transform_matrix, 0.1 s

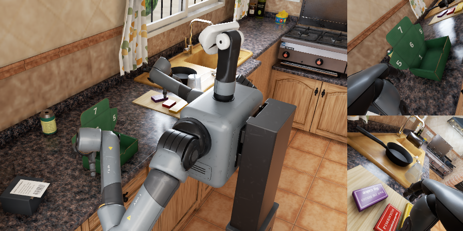R 612 -568 992, -1 -1 -100, 1 -100 1, 84, tips 17 -4 123, 28 97 125, 6 97 125, -17 97 121. L 461 203 1049, 6 -4 -100, -87 49 -7, 96, tips 17 13 122, 29 -106 123, 6 -107 124, -18 -107 121. Base. Camera -345 917 1866, 46 -73 -50, -84 -55 4
right matrix: 1.000 0.009 -0.007 0.612 0.009 -1.000 -0.005 -0.568 -0.007 0.005 -1.000 0.992; gripper: 0.084; thumb: 0.017 -0.004 0.123; index: 0.028 0.097 0.125; middle: 0.006 0.097 0.125; ring: -0.017 0.097 0.121
left matrix: -0.489 -0.870 0.062 0.461 -0.872 0.487 -0.039 0.203 0.003 -0.073 -0.997 1.049; gripper: 0.096; thumb: 0.017 0.013 0.122; index: 0.029 -0.106 0.123; middle: 0.006 -0.107 0.124; ring: -0.018 -0.107 0.121
base: 0.000 0.000 0.000

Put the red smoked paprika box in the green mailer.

right matrix: 1.000 0.009 -0.007 0.618 0.009 -1.000 -0.005 -0.568 -0.007 0.005 -1.000 0.976; thumb: 0.017 -0.003 0.123
left middle: 0.006 -0.108 0.124
